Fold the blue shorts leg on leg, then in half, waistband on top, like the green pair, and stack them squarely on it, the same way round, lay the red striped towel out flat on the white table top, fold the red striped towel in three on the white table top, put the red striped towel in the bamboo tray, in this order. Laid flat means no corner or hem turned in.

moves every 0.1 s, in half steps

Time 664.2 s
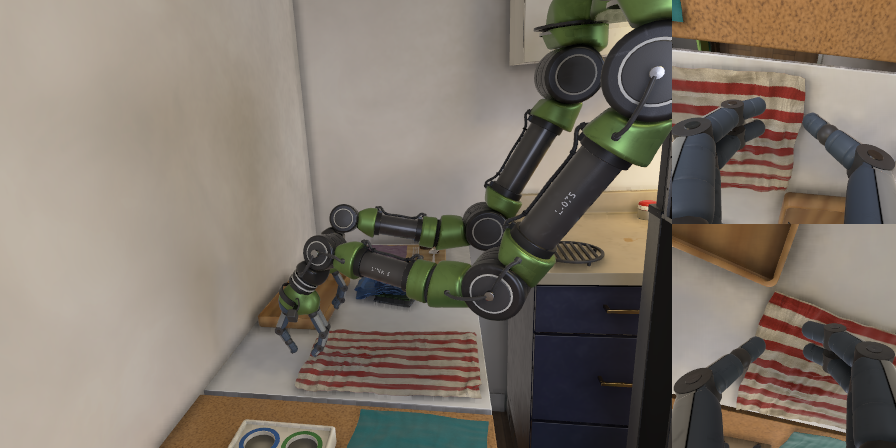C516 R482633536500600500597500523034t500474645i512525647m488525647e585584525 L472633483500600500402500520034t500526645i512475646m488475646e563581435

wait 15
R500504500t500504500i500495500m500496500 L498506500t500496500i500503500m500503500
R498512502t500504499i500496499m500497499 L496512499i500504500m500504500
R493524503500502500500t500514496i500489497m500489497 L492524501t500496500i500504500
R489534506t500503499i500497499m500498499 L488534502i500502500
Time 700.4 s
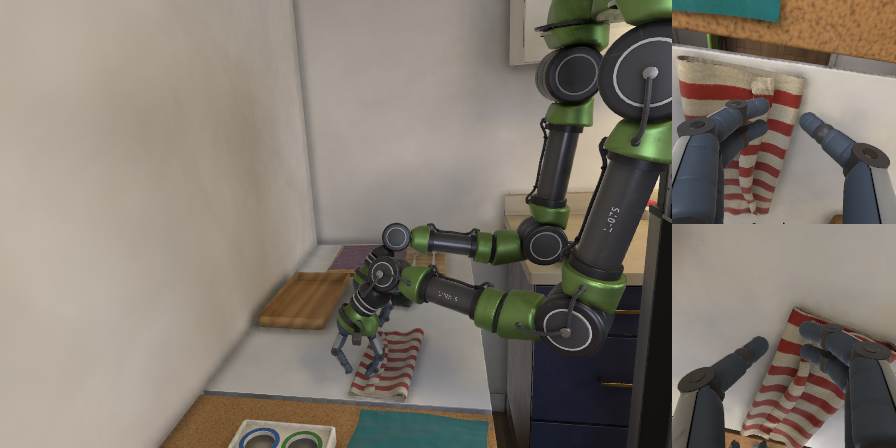C516 R511645532495600498598506518028t500477646i512522647m488522646e616594520 L501645478495600501401495516028t500523646i512478646m488478647e589592422

hold
L502498498
Rt500503500i500497500m500497500 Lt500497500i500503500m500503500
R505498495t500506498i500496499m500496499 L504498499t500495498i500503499m500504498
R508498491t500503500i500497500m500497500 L507498497500502500500t500497500i500502500m500502500
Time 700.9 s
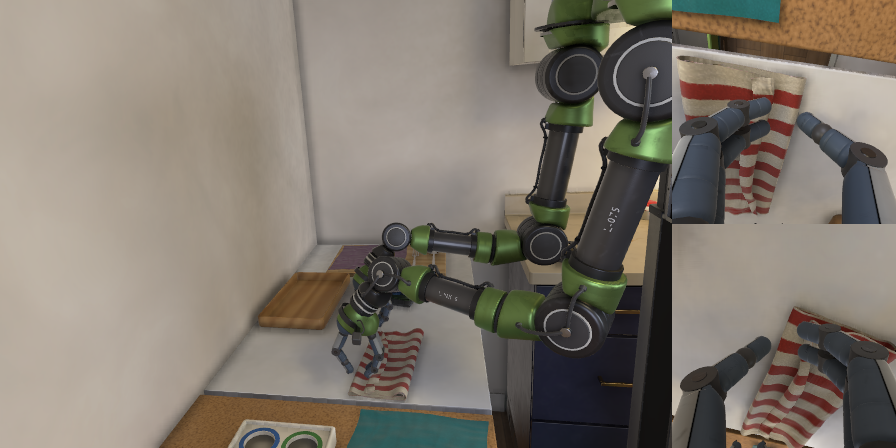C516 R511645531495600498598506518022t500480645i512520646m488519646e616594520 L501645478495600501401495517022t500520645i512480646m488481646e589592422

R511500484500500498500t500506498i500495499m500496499 L511498496500504500500t500495498i500503499m500504499
R516500478t500499500i500501500m500501500 L513498494500504498500t500501500i500499500m500499500
R519500471500498498500t500498501i500501501m500501501 L517498495500506498500i500500501m500500501
R522498465500498498500i500501501m500501501 L519500493500506498500t500502501m500499501
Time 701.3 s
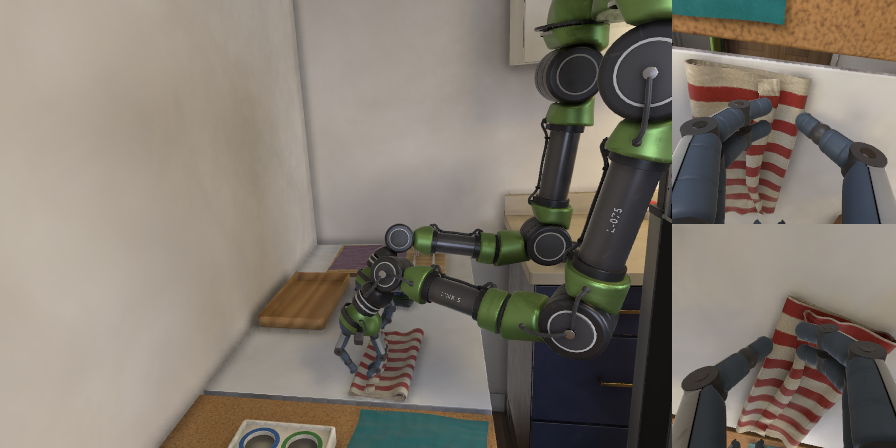C516 R513645528496600499598505519022t500481645i512519647m488519646e618594519 L503645478496600501402496519022t500520645i512481647m488481647e590593421

R525498461 L522500491500508498500
R527498460500498498500 L524500492500510498500
R529500460501498496500 L524498492500510498500
R529500460 L524500492498510498500
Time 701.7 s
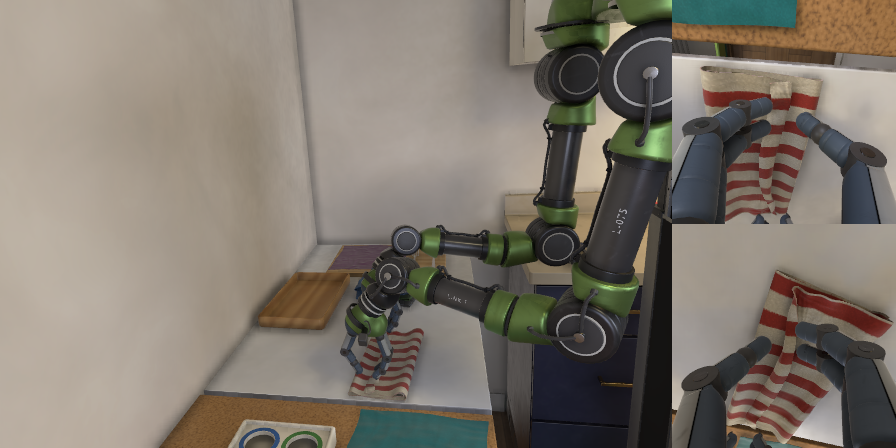C516 R516645523497600499598504520022t500479646i512519647m488519647e622594518 L506645477497600501403497523022t500520645i512481647m488481647e593593419

R526500464503498496500 L524500492498510498500
R524500465 L521500493498510498500
R524500467500498498500 L521500493501510496500
R523500469501498496500 L521500493499510496500
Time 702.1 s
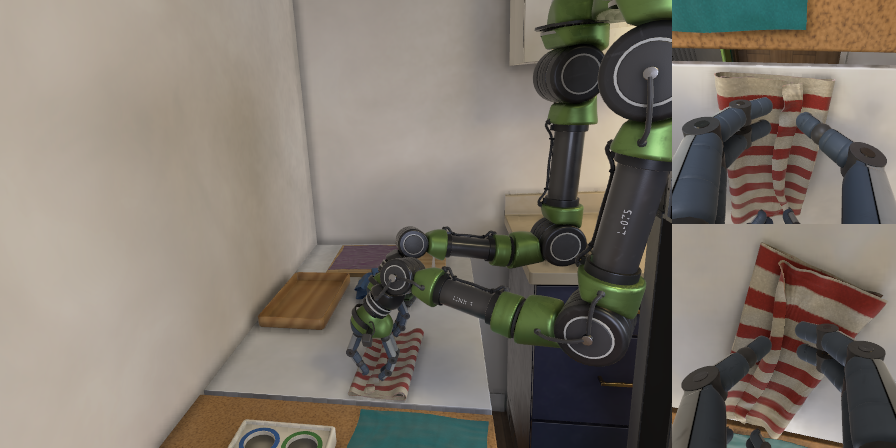C516 R521645517498600500598502521022t500479646i512519647m488519647e625595518 L509645475499600500404498529022t500520645i512481647m488481647e595594417

R521500471 L521500493501508496500
R518500475 L519500495498508498500
R518504475500498498500 L519504495500506498500
R518508479 L519508495
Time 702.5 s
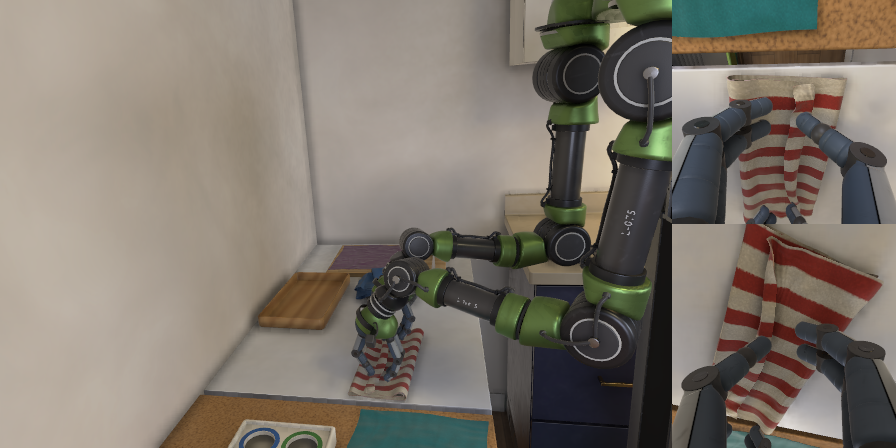C516 R523646513500600500598500521022t500479646i512519647m488519647e627595517 L512645475500600500406500533022t500520645i512481647m488481647e597594416

R518514479 L521514495
R517518481 L519518495500502500500
R515522482 L519522495
R512522486 L515522496
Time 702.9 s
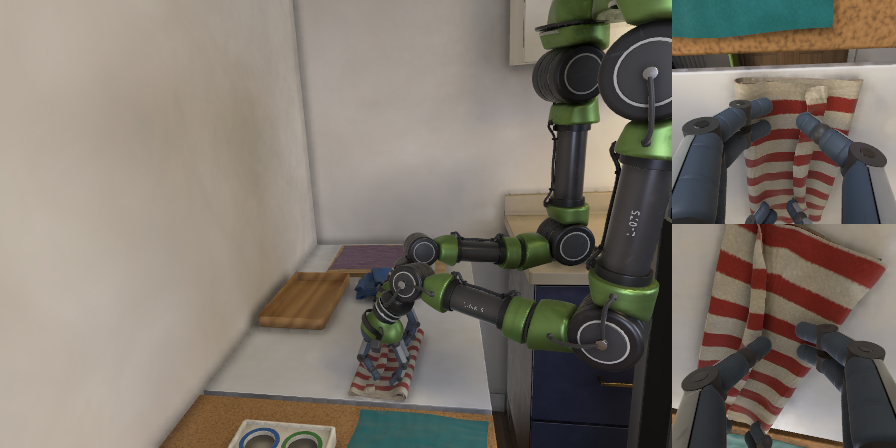C516 R526648510500600500598500522022t500479646i512519647m488519647e629595518 L515648474500600500406500534022t500520645i512481647m488481647e599594414

R510522489 L511522498
R505520495 L506520499
R503518496 L504518499
R502514498 L504514499
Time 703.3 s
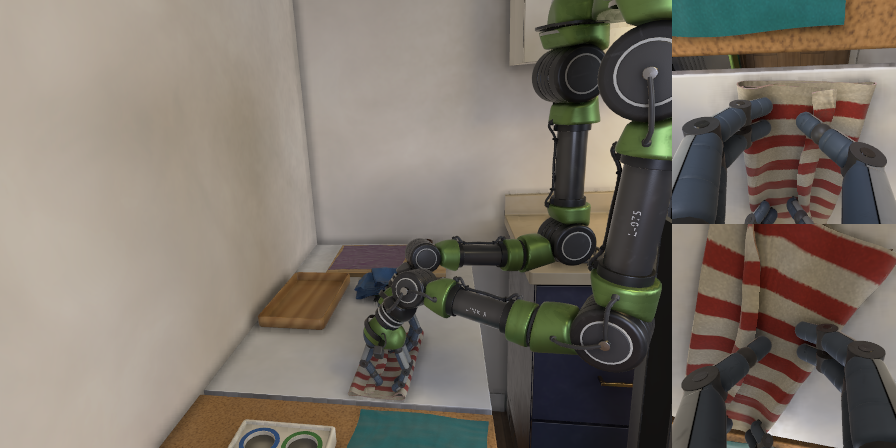C516 R526651509500600500598500522022t500479646i512519647m488519647e630595518 L516651474500600500406500534022t500520645i512481647m488481647e600594414

R502510498 L502510498
R502508500 L502508498
R502506500 L502506498
R502504500 L502506498
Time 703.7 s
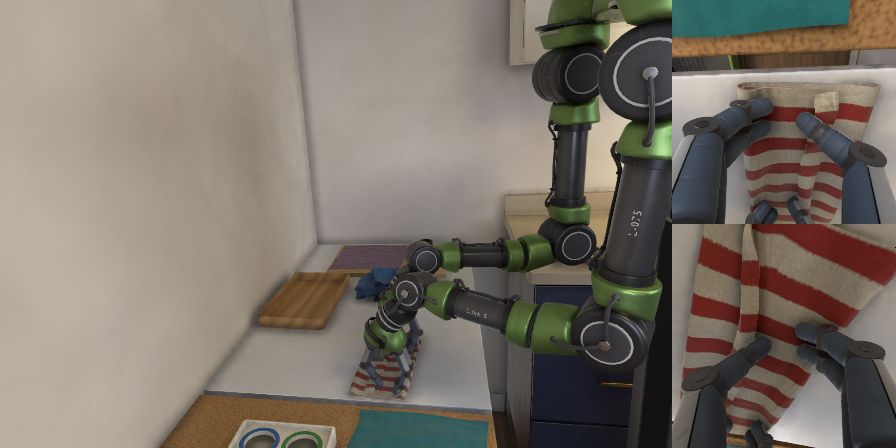C516 R526653509500600500598500522022t500479646i512519647m488519647e630594518 L516653474500600500406500534022t500520645i512482647m488481647e600594413

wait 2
Li500499500m500500499
hold
Ri500501500 Li500498500
Rt500501500
Rt500497499i500505499m500504499 L500502500t500505500i500493500m500495500
R500502500t500487499i500515499m500514499 L500502502t500515500i500483500m500484500
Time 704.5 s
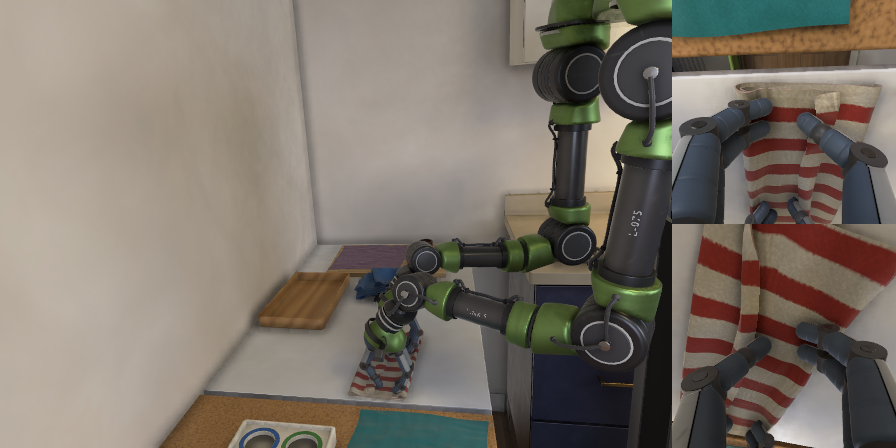C516 R526653509500600500598500522023t500479645i512519646m488519646e630595518 L516653474500600500406500534023t500521645i512481646m488480646e600594414

R498502502t500475499i500526499m500526499 L499502504502500502500t500527500i500472500m500473500
R496500501500500502500t500466498i500535498m500535498 L499502506501500504500t500536497i500462498m500464498
R495500503t500465497i500536496m500536497 L497502506t500531497i500464497m500466497
R495500503t500475497i500528496m500530496 L497502506i500471496m500472496
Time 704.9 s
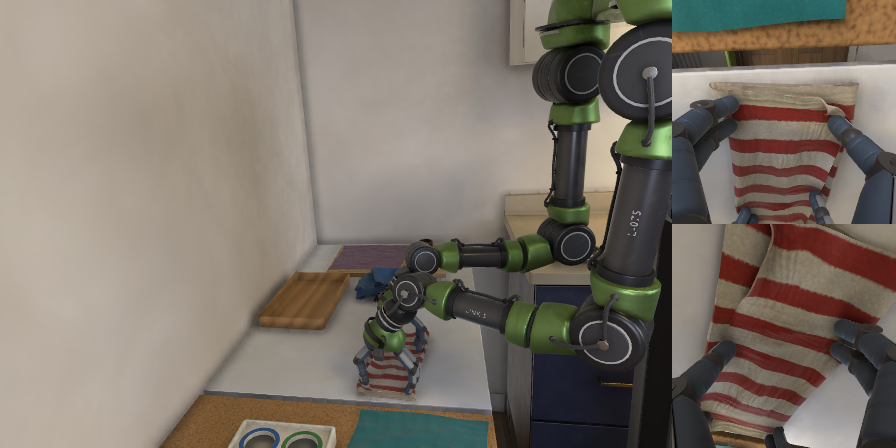C516 R526653510500600500598500522098t500442643i512558644m488555645e629595518 L515653475499600501406499534092t500554644i512446645m488443645e599594414

R495500503t500494500i500515497 L495502507t500510499i500479496m500485497
R493500503t500507502i500495502m500504500 L492500509t500498501i500499501m500504502
R493500503t500518503i500482504m500485503 L492498509t500484502i500518504m500517504
R493500503t500526501i500474504m500473504 L495498507t500492502i500513504m500511503
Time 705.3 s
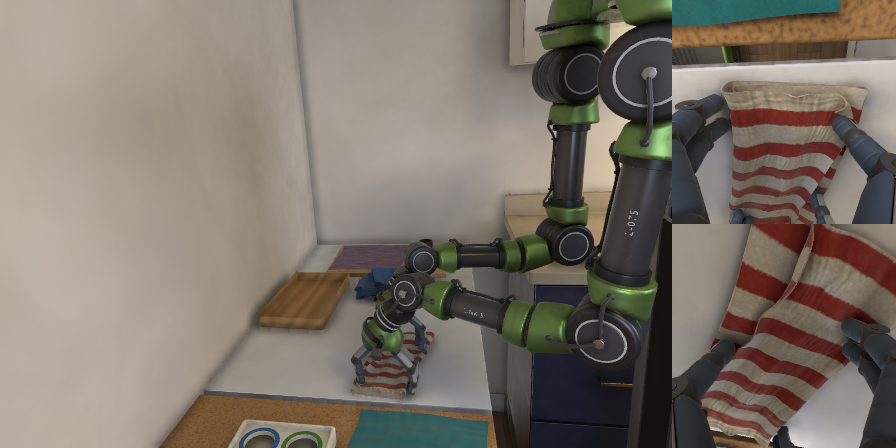C516 R525654510500600500598500522098t500445645i512559645m488562644e628595518 L514654476499600501406498534097t500554644i512439644m488442645e598594415

R493498503t500532497i500471501m500468501 L495498507i500510502m500508501
R493500503t500523497m500475500 L495500507t500491500i500508501m500507501
R493502503i500484499m500481499 L494500509t500481499i500514501m500514501
R493502503t500506500i500489499m500488499 L494500509m500513500
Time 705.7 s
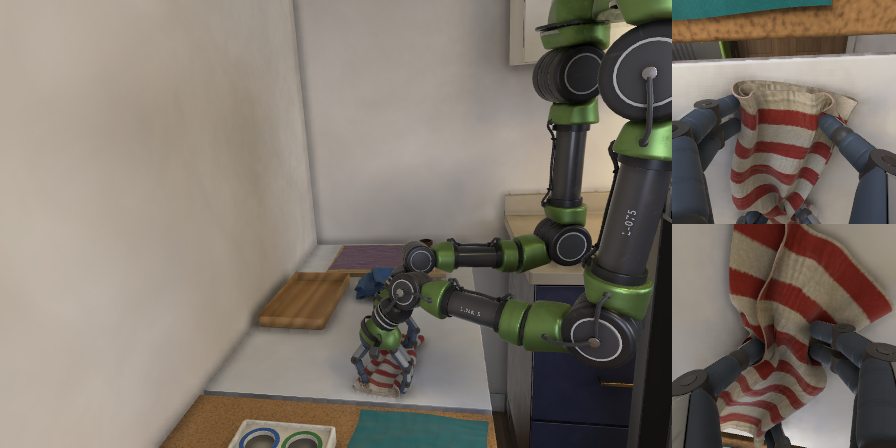C516 R523653511500600500598500522038t500475643i512530646m488530645e627595517 L513653477498600501406498534065t500538645i512455647m488456647e597594416

R493502503t500502501m500492500 L496500510t500489499i500510500m500511500
Ri500496500 L497500508t500494499i500509499m500508499
R493500503t500499501 L495500507t500496500m500506499
R493500503t500499501m500499501 L494500509
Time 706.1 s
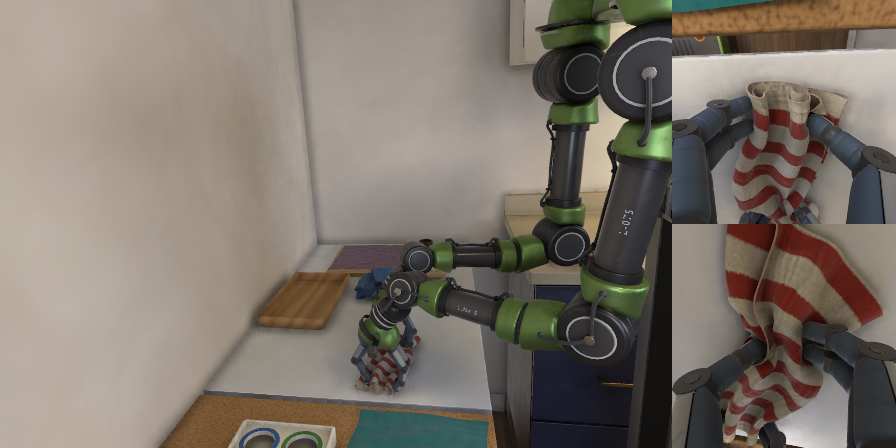C516 R522653511500600500598500522032t500476644i512525646m488524645e626595517 L512654479499600501406498534047t500529644i512465646m488466646e596594417

R493500503i500500501 L494498509i500503500
R493500503t500499501m500500501 L494498509
R493502503 L495500507t500500501m500501501
R493502503 L495500507
